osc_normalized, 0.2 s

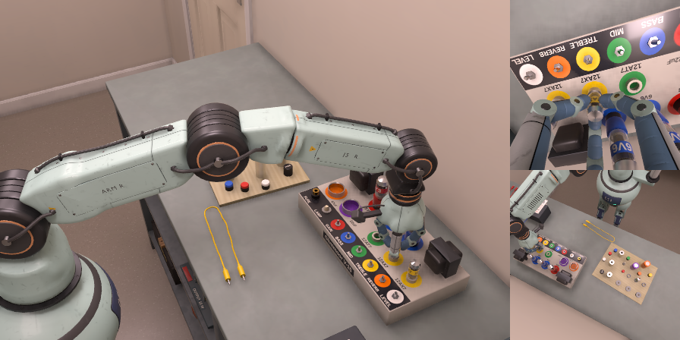R 649 -245 91, 3 1 -100, 74 67 3, 14, tips 0 -15 145, 13 7 145, -13 7 145. Base. Camera 84 -777 951, 32 68 -66, 89 -46 -4

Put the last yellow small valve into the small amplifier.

[0.000, 0.000, 0.000, 0.000, 0.000, 0.000, 0.86, 0.000, 0.000, 0.000, 0.000, 0.000, 0.000, 0.000, 0.000, 0.000, 0.000, 0.000, 0.000]
